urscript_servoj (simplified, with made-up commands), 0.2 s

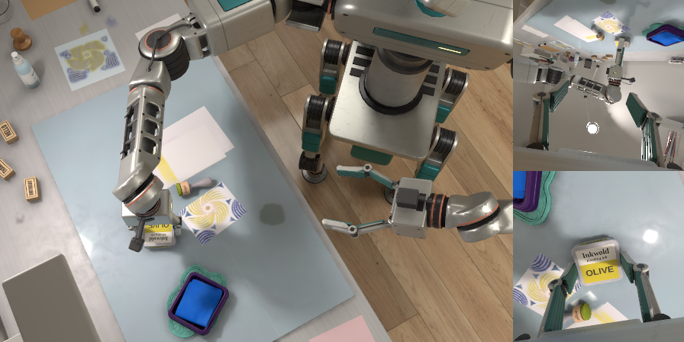R joints 108 47 -76 66 -139 121 -44, 724 -463 28, 0 0 -100, 33 -94 0, 75. L joints 110 28 -72 95 -71 51 132, 620 -91 263, 0 -94 -34, 100 0 1, 103. Torso joints 133. Camera 1065 -130 1372, -38 -11 -92, -28 96 1
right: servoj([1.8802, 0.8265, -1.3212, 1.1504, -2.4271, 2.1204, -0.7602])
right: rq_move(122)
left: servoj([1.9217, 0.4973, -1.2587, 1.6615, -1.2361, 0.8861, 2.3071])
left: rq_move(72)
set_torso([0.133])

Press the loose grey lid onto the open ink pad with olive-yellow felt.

right: servoj([1.8663, 0.8270, -1.3155, 1.1507, -2.4231, 2.1035, -0.7526])
right: rq_move(138)
left: servoj([1.9345, 0.4927, -1.2569, 1.6561, -1.2379, 0.8908, 2.3096])
set_torso([0.131])
